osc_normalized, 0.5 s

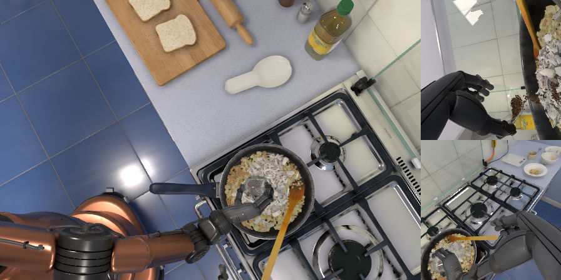R 499 -217 406, 56 50 -66, 29 -87 -41, 81, tips 13 -10 103, 18 89 104, 3 90 105, -11 90 102. L 646 -80 165, 70 53 -49, -72 55 -43, 62, tips 13 -2 105, 17 -78 105, 3 -76 105, -10 -73 102. Camera 522 -67 1212, 8 15 -99, 87 -50 0

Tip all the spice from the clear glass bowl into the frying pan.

[0.000, 0.000, 0.000, 0.000, 0.000, 0.000, -1.00, 0.000, 0.000, 0.000, 0.000, 0.000, 0.000, 0.000, 0.000, 0.000, 0.000, 0.000, 0.000, -0.036, -0.036, -0.014, 0.431, -0.022, -0.138, -0.17, 0.000, 0.000, 0.000, 0.000, 0.000, 0.000, 0.000, 0.000, 0.000, 0.000, 0.000, 0.000]
